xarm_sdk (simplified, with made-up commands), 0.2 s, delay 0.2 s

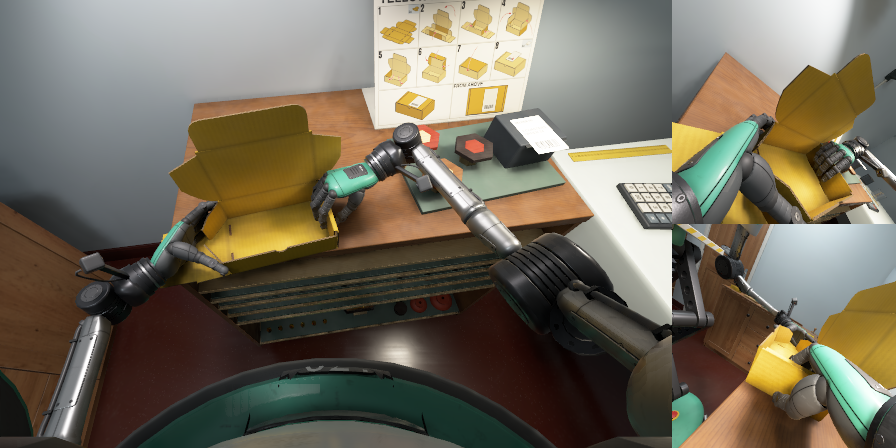R 422 13 851, -32 38 -87, -26 85 47, 11, tips 15 33 124, 22 60 125, 4 58 124, -13 56 121, -27 67 109. L 377 207 878, 19 -97 -12, -98 -19 2, 96, tips 15 31 111, 21 -125 110, 4 -125 112, -13 -125 110, -28 -119 90. Base. Head 0 54. Camera 92 -1 1359, 54 0 -84, 0 -100 0
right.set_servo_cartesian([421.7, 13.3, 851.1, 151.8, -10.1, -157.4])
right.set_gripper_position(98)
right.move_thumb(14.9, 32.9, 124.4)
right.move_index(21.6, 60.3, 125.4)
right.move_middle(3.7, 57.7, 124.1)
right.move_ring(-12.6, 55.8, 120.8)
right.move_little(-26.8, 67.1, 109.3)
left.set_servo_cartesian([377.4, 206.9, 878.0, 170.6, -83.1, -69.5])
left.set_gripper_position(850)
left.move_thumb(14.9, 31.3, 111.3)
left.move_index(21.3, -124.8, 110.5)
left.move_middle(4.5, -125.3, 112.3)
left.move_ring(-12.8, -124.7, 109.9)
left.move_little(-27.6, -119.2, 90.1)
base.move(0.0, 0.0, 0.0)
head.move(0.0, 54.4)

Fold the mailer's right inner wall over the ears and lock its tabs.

right.set_servo_cartesian([423.4, 12.2, 843.7, 147.6, -11.4, -157.4])
right.set_gripper_position(1)
right.move_thumb(17.2, 43.9, 121.9)
right.move_index(21.3, 56.2, 124.4)
right.move_middle(3.7, 57.5, 124.0)
right.move_ring(-12.5, 56.1, 120.8)
right.move_little(-29.1, 66.6, 109.3)
left.set_servo_cartesian([378.3, 208.8, 869.4, 146.5, -84.4, -45.3])
left.move_thumb(15.1, 31.4, 111.4)
left.move_index(20.8, -122.4, 111.7)
left.move_middle(3.5, -124.3, 112.3)
left.move_ring(-12.7, -124.1, 110.9)
left.move_little(-27.5, -122.5, 84.8)
base.move(0.1, -0.1, 0.0)
